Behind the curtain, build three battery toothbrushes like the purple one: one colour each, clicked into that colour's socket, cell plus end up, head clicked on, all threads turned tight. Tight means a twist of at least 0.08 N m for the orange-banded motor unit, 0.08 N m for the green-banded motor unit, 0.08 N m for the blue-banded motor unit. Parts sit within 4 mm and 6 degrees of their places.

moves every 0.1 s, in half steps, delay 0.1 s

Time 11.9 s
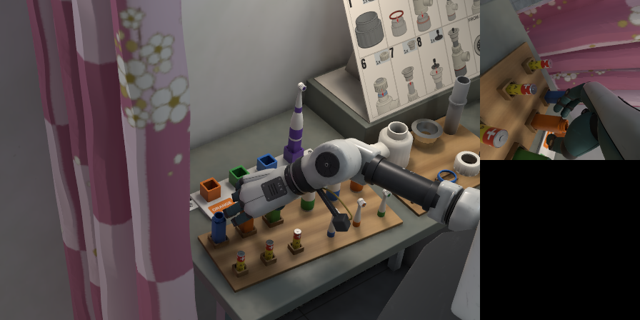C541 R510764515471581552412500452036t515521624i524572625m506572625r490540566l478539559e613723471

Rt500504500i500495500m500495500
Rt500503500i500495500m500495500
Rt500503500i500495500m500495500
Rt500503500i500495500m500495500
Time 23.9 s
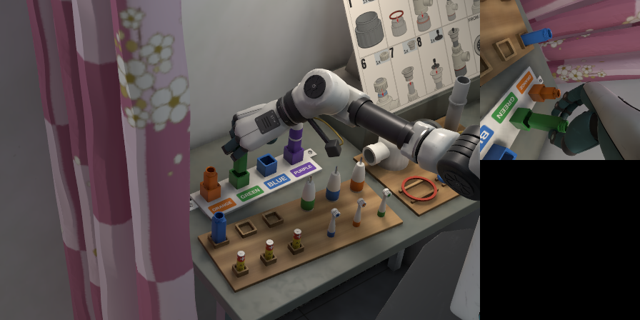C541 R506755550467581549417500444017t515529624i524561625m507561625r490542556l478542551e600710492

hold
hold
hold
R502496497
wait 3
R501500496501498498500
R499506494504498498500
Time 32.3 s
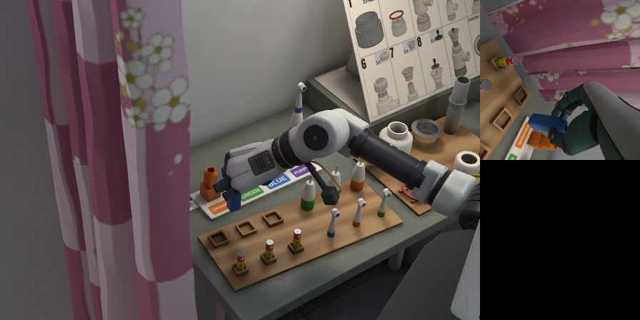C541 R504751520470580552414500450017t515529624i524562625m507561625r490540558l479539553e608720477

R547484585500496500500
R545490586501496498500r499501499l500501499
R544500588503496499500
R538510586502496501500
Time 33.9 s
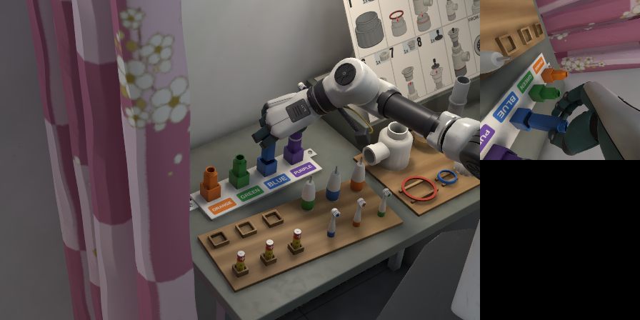C541 R521755559466580550417500444017t515529624i524562625m507561625r490543556l478542551e609707496

R501518498
R501512496
hold
hold
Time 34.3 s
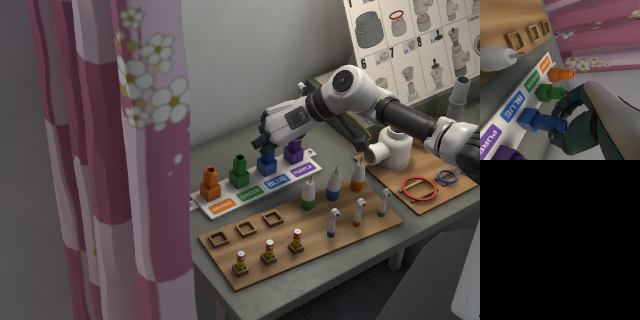C541 R521760559467580550418501443017t515529624i524562625m507561625r490543556l478542551e607708495

hold
R501504498t501520494i498491498m499490496
R501512498500498500500t502529489i498487495m499485493
R501518498t503530488i498486495
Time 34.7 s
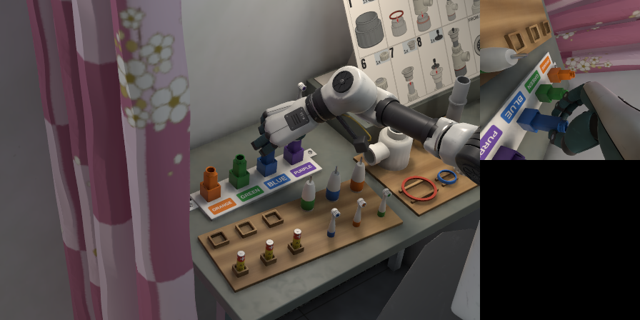C541 R521760559467580550418501443017t515529624i524562625m506561625r490543556l478542551e607708495

R501522498m499484493
R501520498
R505522496
R507526497
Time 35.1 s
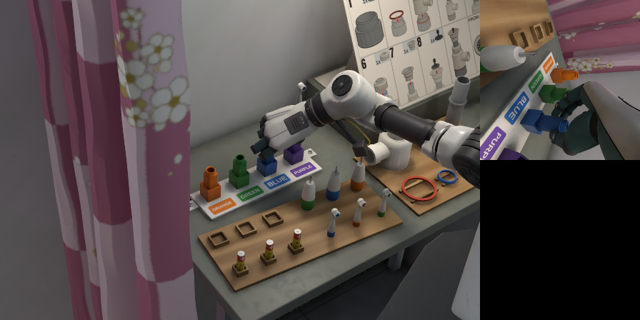C541 R520762559465579550418501443016t513530624i524561625m506561625r490543556l478542551e606708495

R507530497
R504528498
R505526496
R505526496498500496500
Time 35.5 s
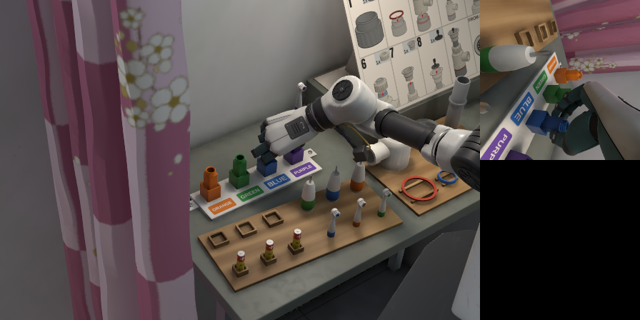C541 R521765559465579550418500443016t513530624i524561625m506561625r490543556l478542551e605709494

hold
hold
R504510498t504523492i498490497m500488495
R501500498t501508498i499497499m500496499
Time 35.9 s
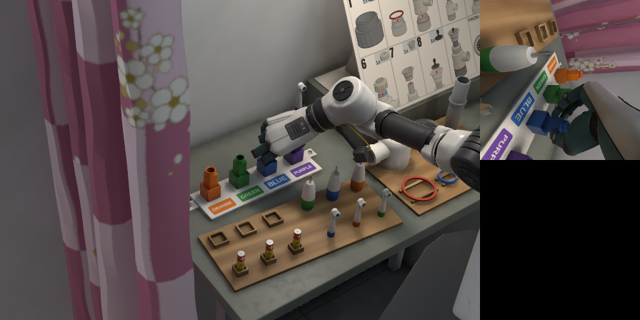C541 R521765559465579550418500443016t512530624i523561625m506561625r490543556l478542551e605709494

R501498498t500499500i500501500m500501500
R502496497t500497500i501503500m500503500
R507484490t500495500i501505500m500505500
R513468480t501491500i500510500m500510500r500498503l501498502
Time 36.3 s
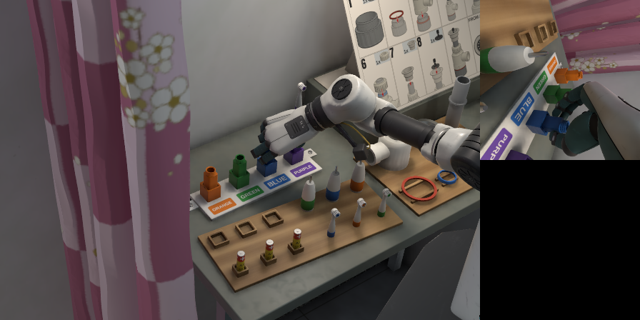C541 R521765559466580550418501443020t512528624i523563625m506563625r490543556l478542551e606709494

R517456471t502494500i500508500r500499503l500499503
R516452462m500505500r500498506l501498506
R508452445498498499500r500499503l500500504
R496456427498496499500l500500502
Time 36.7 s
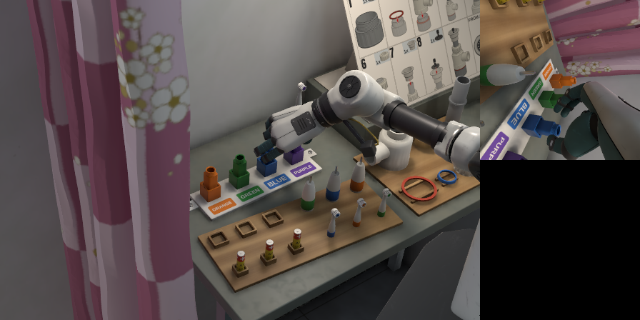C541 R524758554467580550418501443037t514521624i524572625m506573625r490542560l478540554e614710494

R486464413497496498500t501501501r500500502l500500502
R480470409497496498500
R476474411497496498500r500500502
R477476419r500500502l501500501
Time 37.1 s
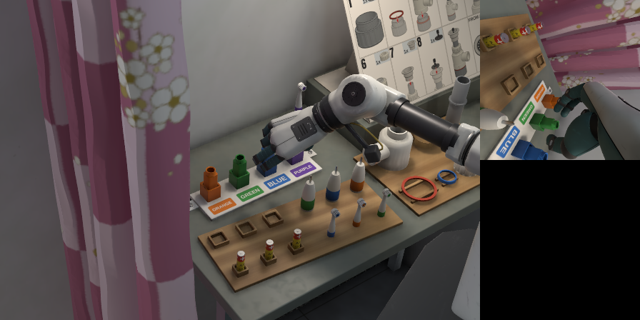C541 R522751538467581548419502441036t515521625i524572625m506573625r490541563l478540558e620712490

R482480437497496501500r500500502
R490486454l501500501
R494492477498498499500r500499501
Rr500499501
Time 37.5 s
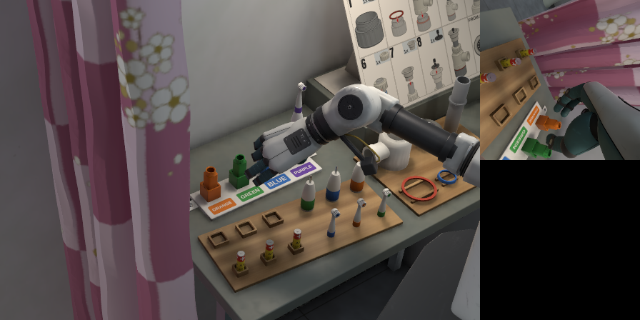C541 R518747525466582546421501439036t515522625i524572625m506573625r490541565l479540559e621715486

hold
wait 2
R499496497i500500501
Rt500496501i500505502m500496498
Rt499486501i497516502m499483487
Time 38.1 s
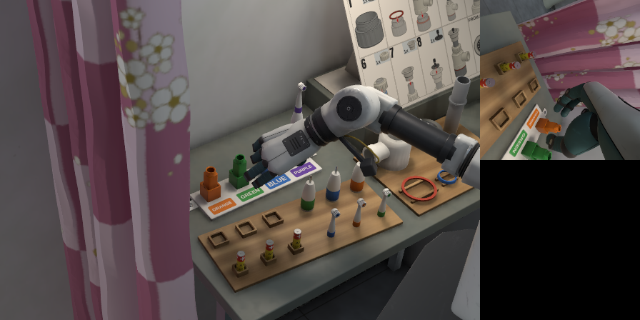C541 R518747524466582545421501439036t515522625i524573625m506573625r490540566l479540559e620715486

Rt500475500i496526500m499475471
Rt500472498i494526497m500477457
Rt501480497i494516496m501488468
Rm501497484
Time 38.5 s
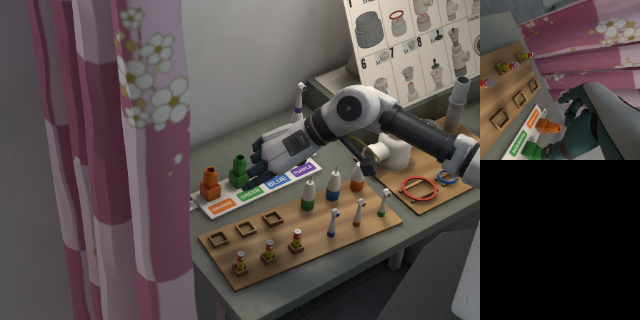C541 R518747524466582546421501439060t515498625i520599626m505546594r490540566l479540559e620715486

Rm501499494
Rm500501495
R501496496t500505501i500494500
R497498483t500511501i500488500
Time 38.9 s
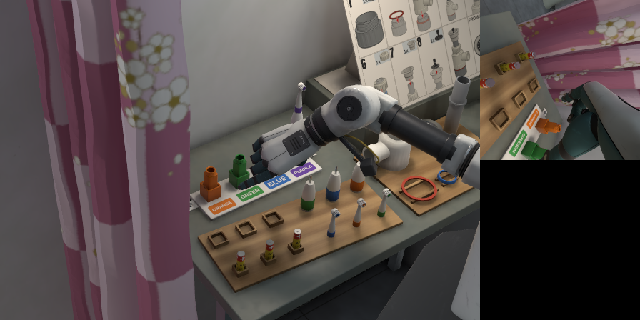C541 R518747524466582546421501439070t515488623i515602625m506543576r490540566l479540559e620715486

R494498469t500515501i500488500
R494498459500498500500t500512500i500488500
R495498458t499511500i499487500
R495500458t499512500i499487500
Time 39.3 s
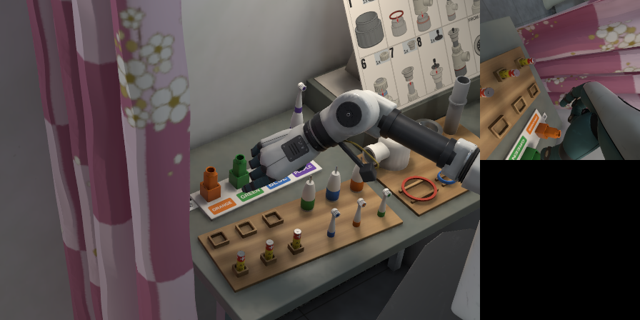C541 R517747519466582545421501439048t516503625i515588625m506544574r490540566l479540559e620716483

R496500459498498499500t500512500i500488500
R496502459t500510500i500489500
R495502461t500509500i500495500
R494502459t500509500i500495500
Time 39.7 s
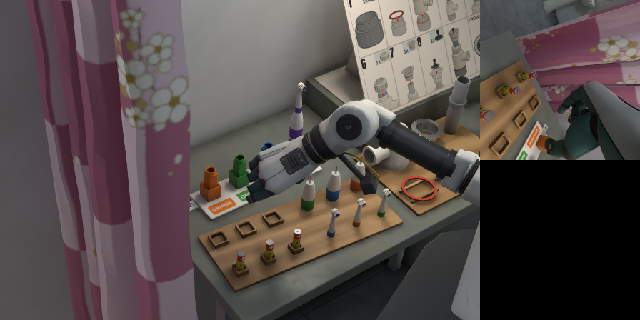C541 R516748511466583544422501438026t515517625i515572625m506544574r490540566l479540559e620719479

R495502458t501505499i501492499
R496504459497498501500t500503500i500498500
R495504461t501508498i501492498m500500499r500500499
R494504462498498499500t501519495i502483495m500500497r500500497l500500497
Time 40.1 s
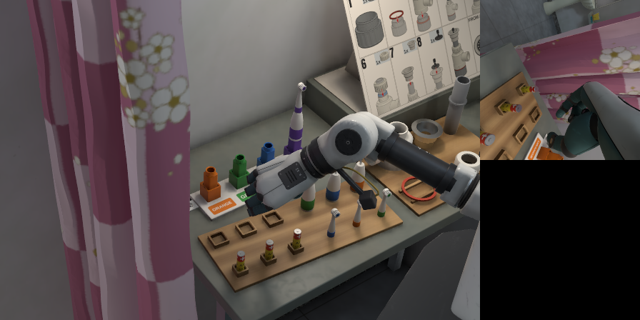C541 R515749503465583544422501437015t515524624i516566625m506544574r490540566l479540559e620722473

R495506461t500499500i499503500m500500501r500500501l500499500
R494506459500498500500t499493502r500500501
R494508459m500500502l500500502
R493508461500498500500
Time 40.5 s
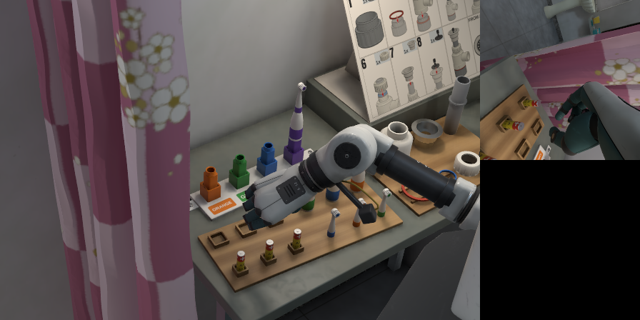C541 R514751496465583543423500437009t515529623i515564624m506544574r490540566l479539559e619724467

R491512463498498499500i500501501
R491516467
R489520471
R487524479498498499500
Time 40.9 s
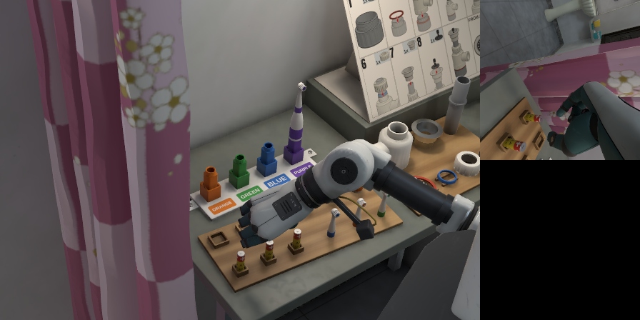C541 R512753489465584542423500436016t515525624i515568626m506544574r490540566l479539560e617727460

R486526488
R491516496
hold
hold
